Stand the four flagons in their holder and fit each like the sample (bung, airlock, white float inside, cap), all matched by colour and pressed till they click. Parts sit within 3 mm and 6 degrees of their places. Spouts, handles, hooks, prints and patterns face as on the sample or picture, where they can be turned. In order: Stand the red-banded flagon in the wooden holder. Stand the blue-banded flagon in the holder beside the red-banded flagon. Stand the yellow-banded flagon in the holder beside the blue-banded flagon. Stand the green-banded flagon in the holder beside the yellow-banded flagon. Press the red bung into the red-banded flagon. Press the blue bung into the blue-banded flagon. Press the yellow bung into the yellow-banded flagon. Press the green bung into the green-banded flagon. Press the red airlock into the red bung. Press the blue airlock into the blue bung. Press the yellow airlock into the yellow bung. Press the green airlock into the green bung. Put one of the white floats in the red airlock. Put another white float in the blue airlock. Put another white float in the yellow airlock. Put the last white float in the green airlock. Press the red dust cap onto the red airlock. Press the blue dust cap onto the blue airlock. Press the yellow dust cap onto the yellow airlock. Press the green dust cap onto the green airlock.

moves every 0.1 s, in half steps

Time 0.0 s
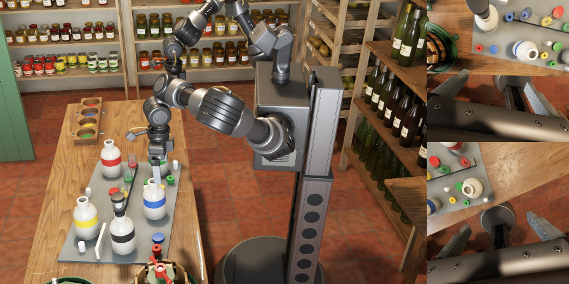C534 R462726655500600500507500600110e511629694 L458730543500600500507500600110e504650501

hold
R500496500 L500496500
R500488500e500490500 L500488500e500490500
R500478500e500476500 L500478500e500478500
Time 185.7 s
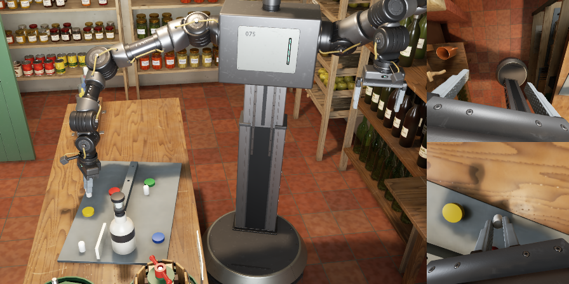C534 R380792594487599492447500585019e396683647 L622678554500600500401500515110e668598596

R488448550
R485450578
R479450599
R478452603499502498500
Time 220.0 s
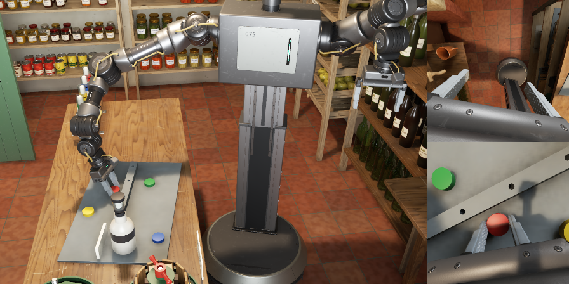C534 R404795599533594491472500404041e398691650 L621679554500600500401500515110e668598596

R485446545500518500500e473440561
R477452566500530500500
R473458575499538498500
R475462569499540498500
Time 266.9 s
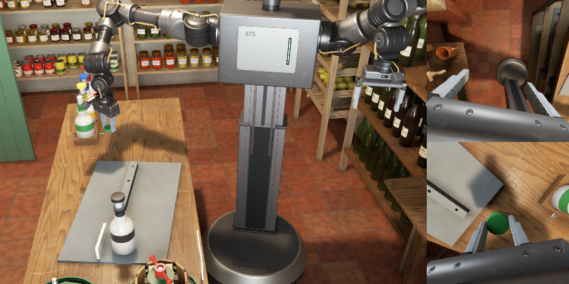C534 R392763658501600500422501563041e399654704 L622678555500600500401500515110e668598596

R427450573
R427450573
R427452573501498502500e524478536
R427452575
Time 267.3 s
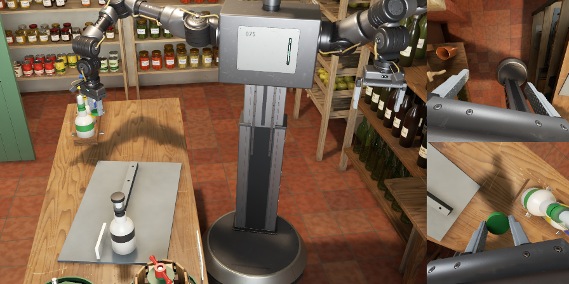C534 R375752675500600500421500562041e405648715 L622678555500600500401500515110e668598596

R434450569
R452432549
R471420528
R476434524
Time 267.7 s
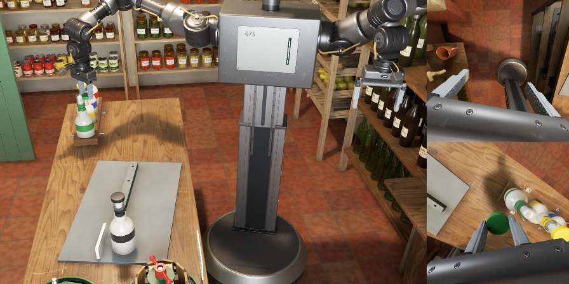C534 R366738685500600500421500562041e409641718 L621678555500600500401500515110e668598596

R470462532
R456488545
R447508550
R455520544
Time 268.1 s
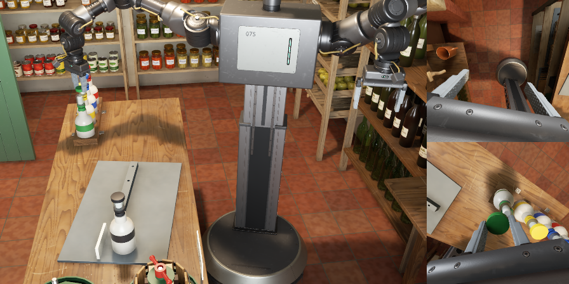C534 R357736694500600500421500562041e408639717 L622678555500600500401500515110e668598596

R472522530
R488512514
hold
R502498499500500500500
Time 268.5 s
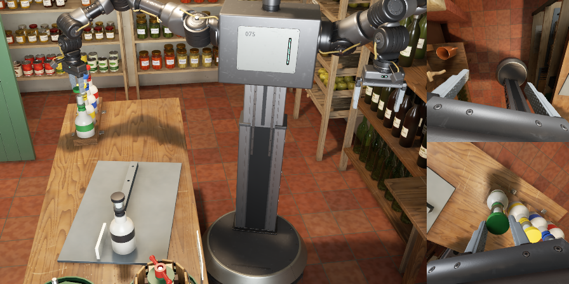C534 R354738697500600500421500562041e407641716 L622678554500600500401500515110e668598596

hold
hold
R500518500
R502530499
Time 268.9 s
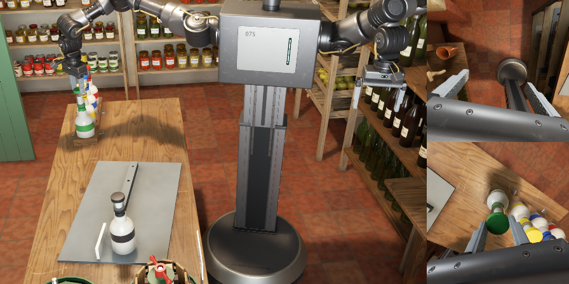C534 R354740697500600500421500562041e406641715 L621678555500600500401500515110e668598596

R501530497
R500520500
R500514500
R500512500
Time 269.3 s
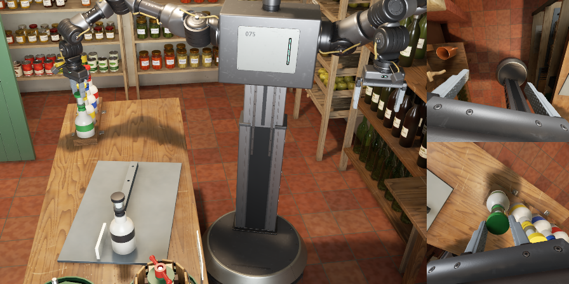C534 R354744696500600500421500562041e406644715 L622678554500600500401500515110e668598596

hold
hold
hold
R502504499
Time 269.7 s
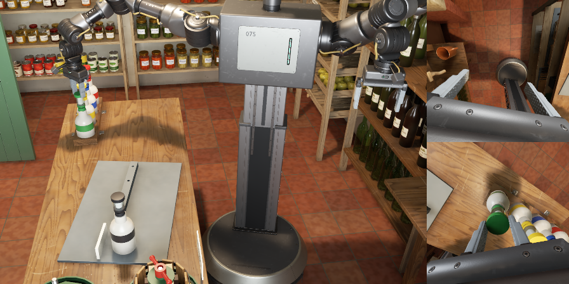C534 R354744696500600500421500562041e405644714 L622679554500600500401500515110e668598596

R504502499
R504502501
R503502503
hold
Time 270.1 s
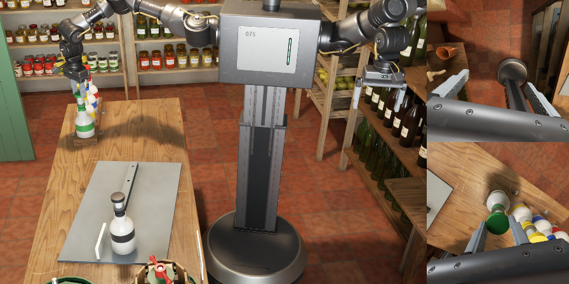C534 R355744696500600500421500562041e406644715 L622679554500600500401500515110e668598596

R499502503
R499504503
R500508500
hold
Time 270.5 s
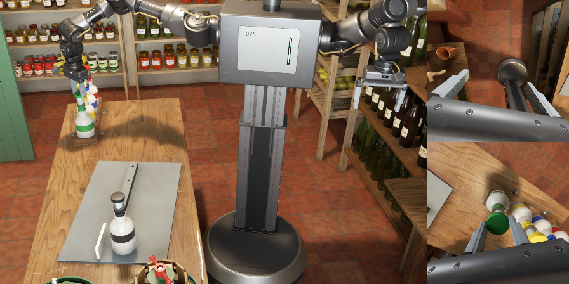C534 R355744696500600500421500562041e406644715 L622679554500600500401500515110e668598596

hold
hold
R498504501
R499502503
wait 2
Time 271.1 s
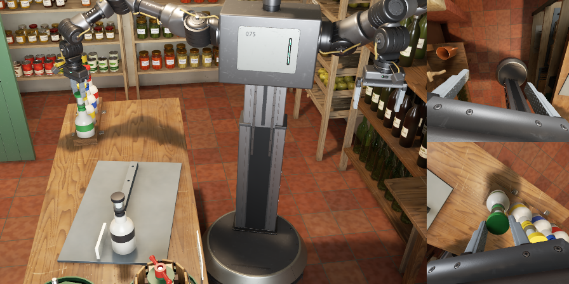C534 R355744697500600500421500562041e406644715 L622679554500600500401500515110e668598596

R501500502
R503498501
R502502499
R502504499
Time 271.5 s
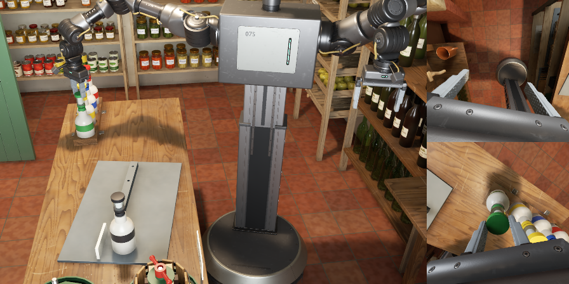C534 R355744697500600500421500562041e406644715 L622678555500600500401500515110e668598596

R500504500
hold
hold
hold
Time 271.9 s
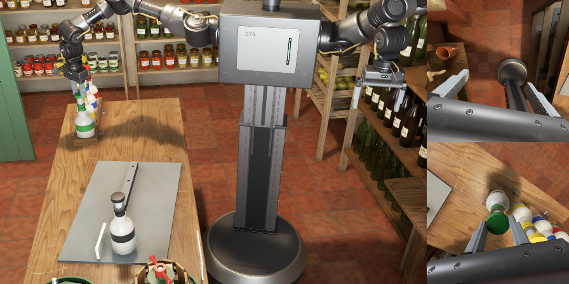C534 R355745697500600500421500562041e406644715 L621678555500600500401500515110e668598596

R499506498
R499514498
R500518500
R500522500
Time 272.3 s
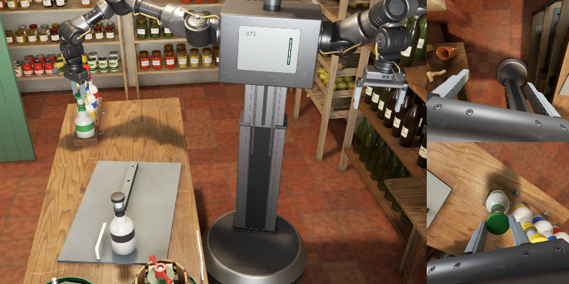C534 R355746697499600500422500562041e405645715 L622679554500600500401500515110e668598596

R500530500
R500536500
hold
hold
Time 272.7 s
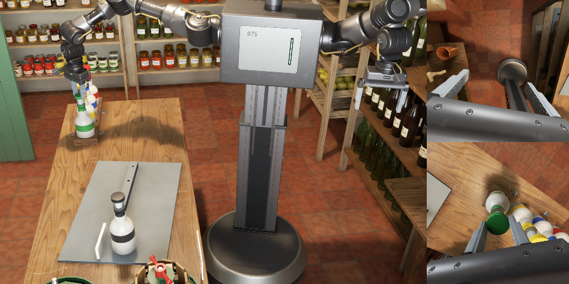C534 R355746697498600500422499562041e405646714 L623679554499600500401499515110e668598596

hold
R500518500
R500506500501500496515
R500502500
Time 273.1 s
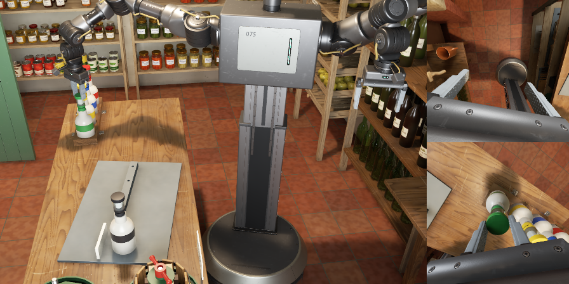C534 R355746697499600500422499562041e405645715 L622679554500600500401500515110e668598596

hold
hold
R504494499e501504502
R508478498e507494510
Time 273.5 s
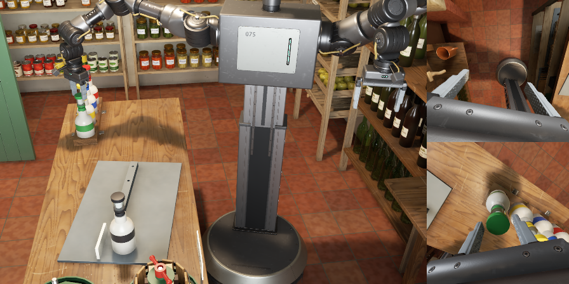C534 R355746697500600500422500562056e405645715 L622679554500600500401500515110e668598596

R514460498
R539454492
R565458486
R570460484
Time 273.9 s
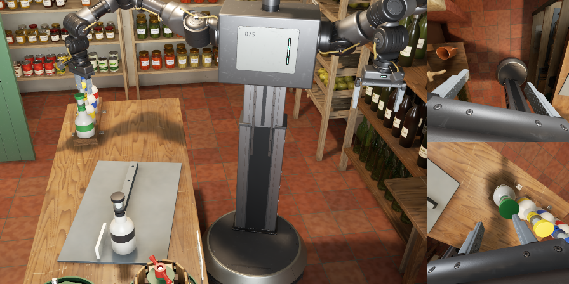C534 R362738695500600500422500562056e410640721 L621678555500600500401500515110e668598596

R559458488
R539438492
R525422492
R527434494e526452509
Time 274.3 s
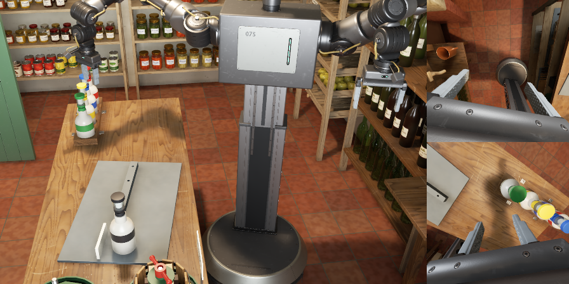C534 R372724693500600500422500562056e417633726 L622678555500600500401500515110e668598596

R541464491e526458509
R557490486
R565504486
R553512488
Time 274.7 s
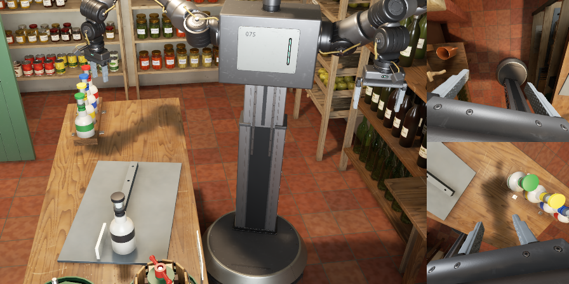C534 R383722690500600500422500562056e422627729 L622678554500600500401500515110e668598596

R535516491
R517512495
hold
hold
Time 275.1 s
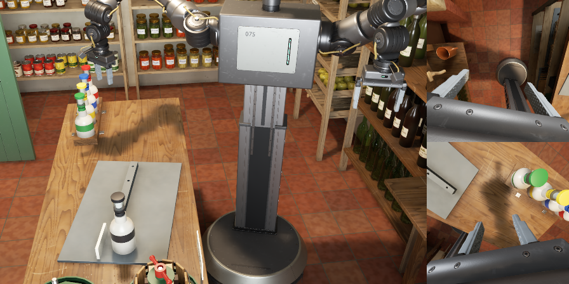C534 R386724689500600500422500562056e423628730 L621678555500600500401500515110e668598596

hold
hold
hold
hold
hold
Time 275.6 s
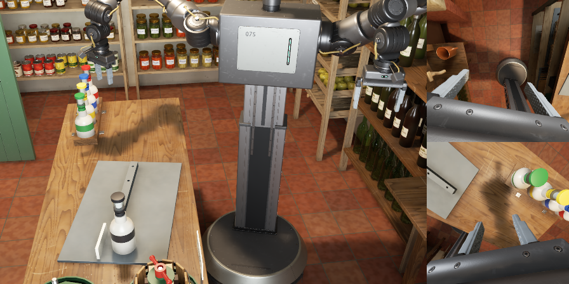C534 R386724689500600500422500562056e423628730 L622678555500600500401500515110e668598596

hold
hold
hold
hold
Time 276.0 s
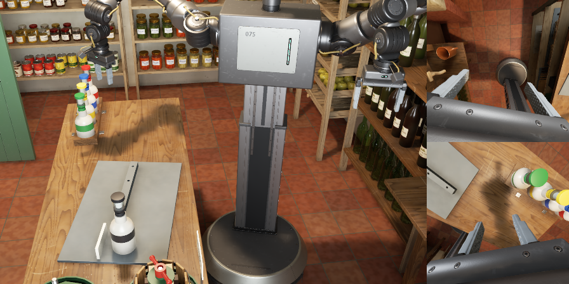C534 R386724689500600500422500562056e423628730 L622678555500600500401500515110e668598596

hold
hold
hold
hold
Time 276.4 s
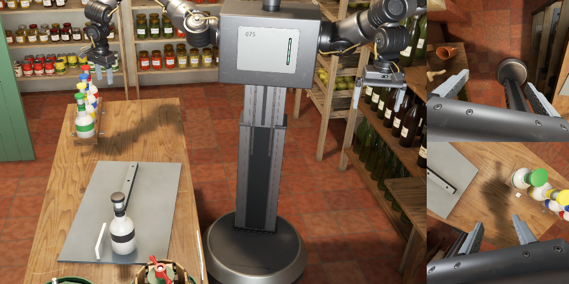C534 R386724689500600500422500562056e423628730 L622678555500600500401500515110e668598596

done
